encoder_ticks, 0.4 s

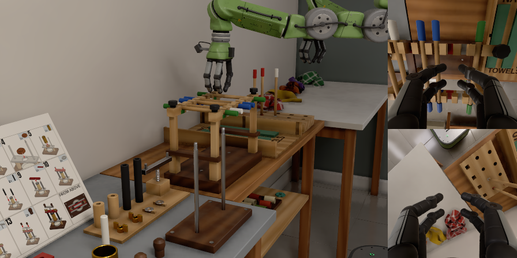R joints 21 -7 81 39 120 150 42, 504 -347 1038, 1 3 -100, 56 83 3, 33, tips 18 -25 146, 18 25 147, -18 24 146, -18 -25 147. L joints 23 25 56 25 133 129 -160, 595 427 1030, 4 4 -100, 0 -100 -4, 21, tips 18 18 147, 18 -19 147, -18 -20 147, -18 18 147. Torso joints 791. Base. Camera -85 1771 1301, 48 -84 -26, -87 -49 -2
2285,1972,2970,2497,3417,3756,2529,33,18,-25,146,18,25,147,-18,24,146,-18,-25,147,2315,2330,2687,2334,3558,3510,231,21,18,18,147,18,-19,147,-18,-20,147,-18,18,147,791,0,0,2048

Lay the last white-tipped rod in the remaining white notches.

2285,1972,2971,2497,3417,3757,2529,33,18,-25,146,18,25,147,-18,23,147,-18,-24,147,2195,2013,2855,2596,3573,3453,365,22,18,18,147,18,-19,146,-18,-19,147,-18,18,147,791,0,0,2048
